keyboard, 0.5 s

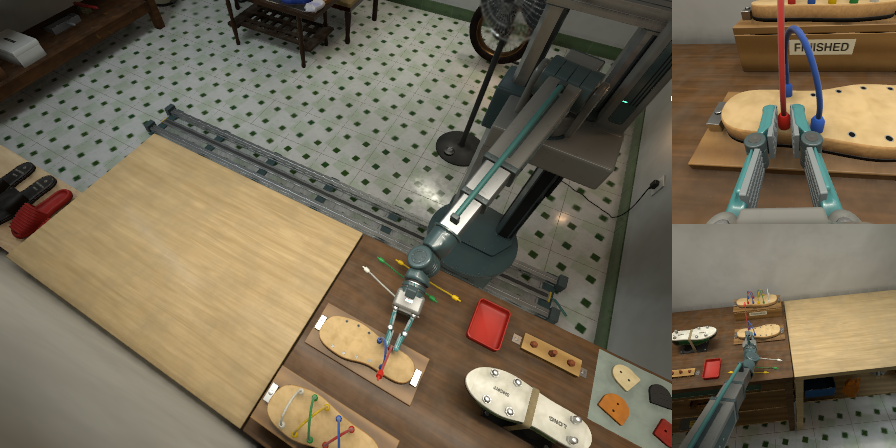R 130 897 222, -42 21 -88, -90 0 43, 12. Base. Camera 947, -1 84 54, 100 1 0

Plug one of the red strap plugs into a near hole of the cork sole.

> r7 i1 x12
